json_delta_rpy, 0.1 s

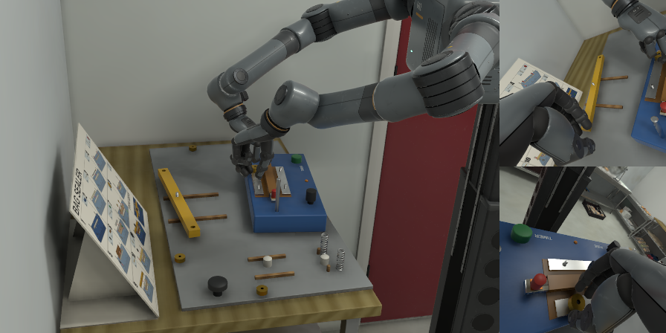R 502 -125 93, 1 1 -100, -78 63 -1, 27, tips 17 25 123, 25 68 124, 6 69 125, -13 40 67. L 521 150 207, -1 0 -100, -82 57 1, 12, tips 16 -33 124, 25 -61 125, 6 -61 124, -13 -40 67. Base. Camera 591 1430 840, -4 -90 -44, -100 3 3

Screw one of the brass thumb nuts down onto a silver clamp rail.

{"right": {"position": {"x": 0.4, "y": 0.3, "z": -0.6}, "rotation": {"roll": -0.1, "pitch": 0.0, "yaw": 11.4}}}
